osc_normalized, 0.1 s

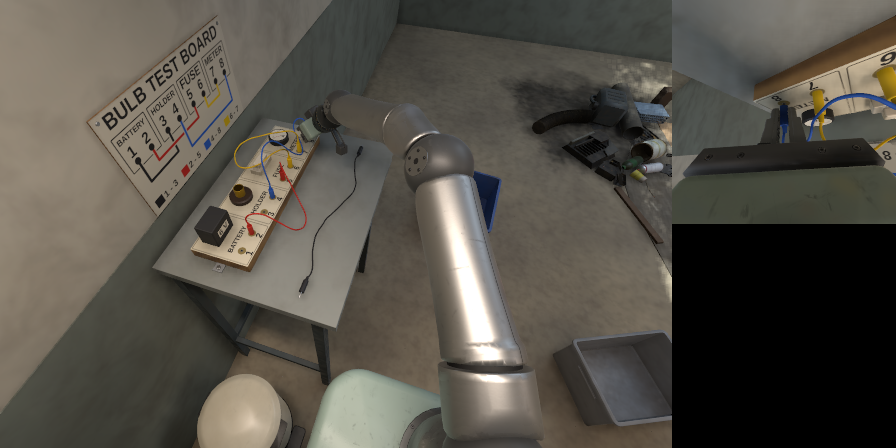R 712 492 877, 35 56 -75, -87 50 -3, 11. Camera 1 172 1504, 55 18 -81, 31 -95 0

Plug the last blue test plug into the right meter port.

[0.000, 0.000, -0.016, 0.000, 0.000, 0.000, 1.00]
